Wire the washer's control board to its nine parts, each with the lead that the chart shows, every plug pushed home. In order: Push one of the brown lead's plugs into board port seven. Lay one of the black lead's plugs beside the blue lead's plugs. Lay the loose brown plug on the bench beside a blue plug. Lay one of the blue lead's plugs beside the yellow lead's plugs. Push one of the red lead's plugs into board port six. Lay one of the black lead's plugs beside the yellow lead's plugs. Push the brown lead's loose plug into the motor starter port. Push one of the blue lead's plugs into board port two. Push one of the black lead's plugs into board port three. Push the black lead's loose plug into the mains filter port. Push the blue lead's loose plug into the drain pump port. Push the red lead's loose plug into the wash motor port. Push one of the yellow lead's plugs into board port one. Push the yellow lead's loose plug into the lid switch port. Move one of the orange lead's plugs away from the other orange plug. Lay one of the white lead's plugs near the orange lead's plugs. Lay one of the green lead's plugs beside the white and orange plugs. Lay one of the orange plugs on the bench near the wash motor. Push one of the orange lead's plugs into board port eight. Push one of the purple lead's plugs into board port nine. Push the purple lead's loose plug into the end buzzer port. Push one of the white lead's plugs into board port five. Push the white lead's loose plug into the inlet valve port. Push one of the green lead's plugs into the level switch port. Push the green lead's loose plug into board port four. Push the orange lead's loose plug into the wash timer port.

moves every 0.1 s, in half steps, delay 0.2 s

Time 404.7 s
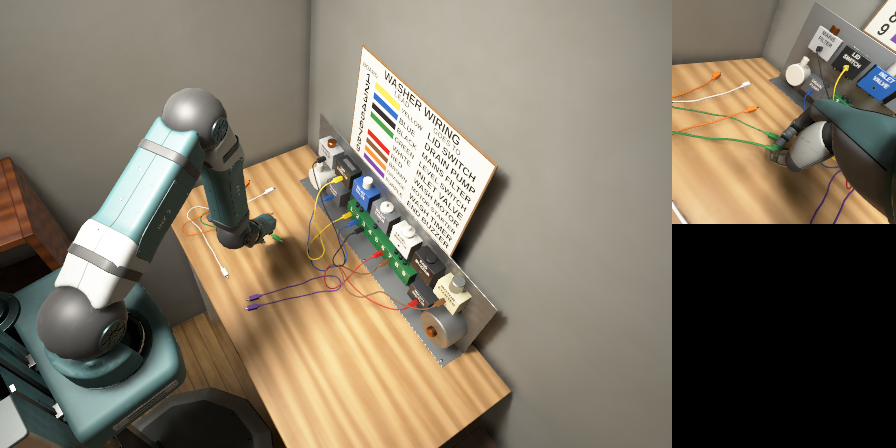C553 R463756436485598510563501578000t515535624i517556625m507544563e448618391

R494504616475448482500
R490512615477446483500
R490522610477446483500
R490534606479450484500
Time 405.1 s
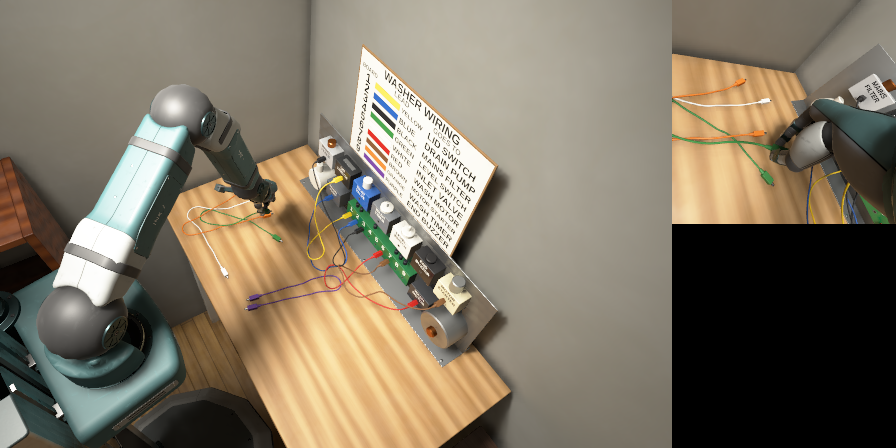C553 R464756459499599488530512595001t515535624i517556625m507545562e443624396

R493556594482456487500
R498572579485462489500
R511570561489470490500
R524556547492480494500
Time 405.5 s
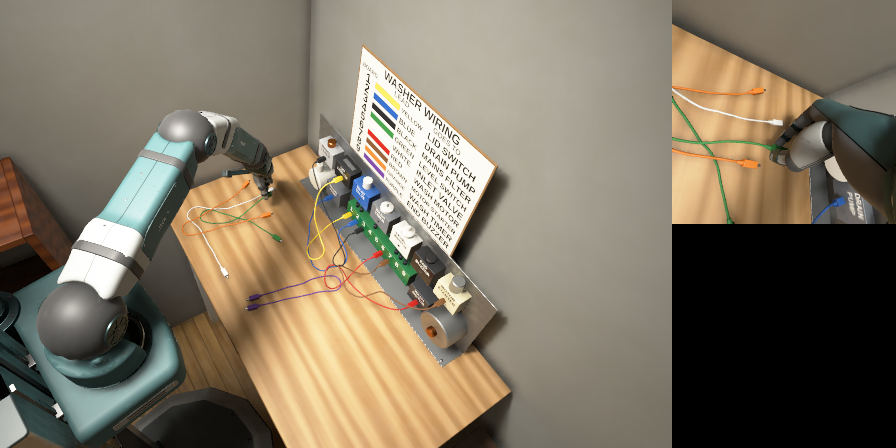C553 R463767479515596475500525597001t515535624i517556625m507545562e441647403

R534538531495490496500t504516495
R535522519
R523510508
R510504502t502512496i501488496
